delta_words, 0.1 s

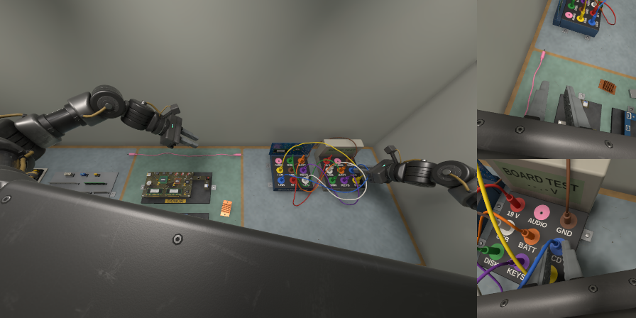R 523 682 339, -30 82 49, 85 0 52, 18. L -169 553 394, 67 74 4, 6 0 -100, 24. Base. Head 12 60. Camera 760, 0 87 50, 100 0 0

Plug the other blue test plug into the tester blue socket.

R right 9 up 34 near 15 tipaway 0 open 1 L right 61 down 24 away 21 ccw 5 tipright 3 B500500500
